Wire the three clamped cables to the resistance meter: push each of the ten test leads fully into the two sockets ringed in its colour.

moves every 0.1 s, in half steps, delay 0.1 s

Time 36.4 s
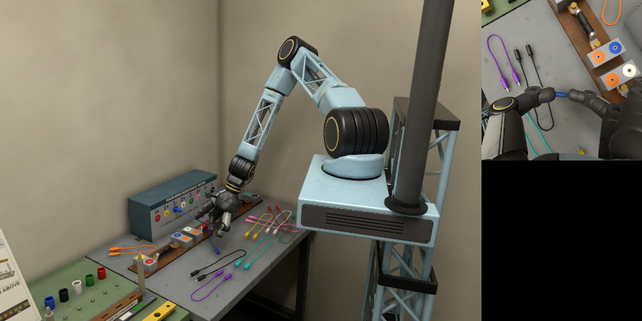C520 R476690579460589476467510594019t500478658i530624657m500520660r470623659e553527612

R502498511473576470500e423456459
R505500509477568472500e406456450
R500500508483556475500e400456443
R501502507487550477500e397466437
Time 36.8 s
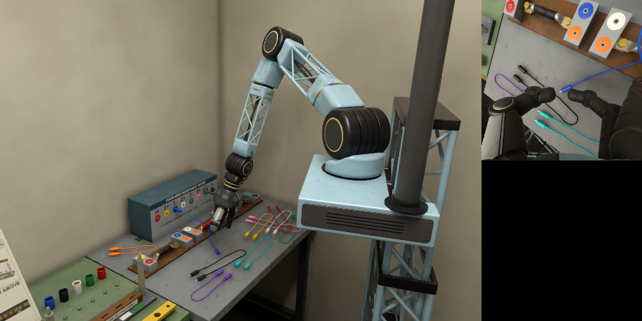C520 R476690581466592478522531593019t500478658i530624657m500520660r470623659e538519605

R502502509487550477500
R501502507490550477500
R501504507491550475500
R502506509493550474500
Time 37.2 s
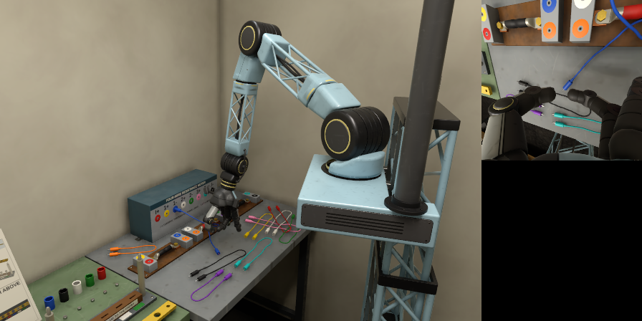C520 R477691583474594480559532574019t500478658i530624657m500520660r470623659e517513591

R501508507493548474500
R498508504496548474500
R498508504497548473500
R501508504499546472500
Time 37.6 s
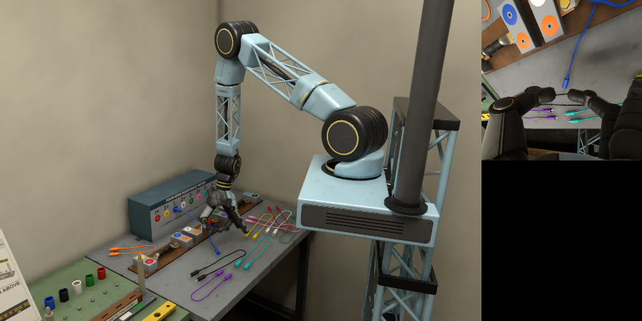C520 R477692584484597482586523545019t500478658i530624657m500520660r470623659e498513575

R500510503501544472500
R500512503503544470500
R498514504504542472500
R498524504505534476500
